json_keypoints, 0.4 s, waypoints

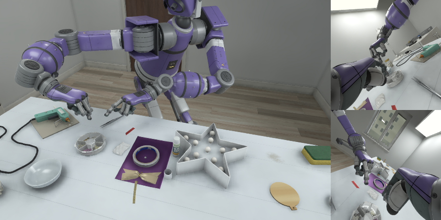R 323 -515 129, 24 24 -94, 66 67 34, 0, tips 21 44 80, 17 48 125, 6 43 75, -10 40 66. L 303 -393 65, 10 -57 -81, -14 80 -58, 0, tips 32 -78 95, 29 -110 122, 5 -40 64, -10 -37 59. Camera 945 -575 548, -71 42 -56, 50 86 1
{"right": {"points": [295.2, -544.2, 242.1, 316.8, -521.7, 125.8, 330.1, -508.4, 132.6], "thumb": [21.1, 43.8, 80.3], "index": [17.2, 47.8, 124.5], "middle": [5.7, 43.3, 74.7], "ring": [-9.8, 39.9, 66.3]}, "left": {"points": [291.8, -324.0, 162.9, 302.0, -384.6, 59.4, 304.8, -400.6, 71.0], "thumb": [32.4, -78.2, 94.6], "index": [29.0, -110.0, 121.8], "middle": [5.3, -40.3, 64.2], "ring": [-9.6, -37.4, 58.9]}}

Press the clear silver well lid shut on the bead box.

{"right": {"points": [295.2, -544.4, 242.6, 316.7, -521.8, 126.2, 330.0, -508.4, 133.0], "thumb": [21.3, 44.1, 80.4], "index": [17.3, 48.3, 124.9], "middle": [5.7, 43.3, 74.6], "ring": [-9.8, 39.9, 66.2]}, "left": {"points": [294.0, -310.8, 174.3, 304.0, -371.3, 70.6, 306.9, -387.3, 82.2], "thumb": [32.3, -78.1, 94.5], "index": [29.0, -109.5, 121.8], "middle": [5.3, -40.0, 64.3], "ring": [-9.6, -37.5, 58.8]}}
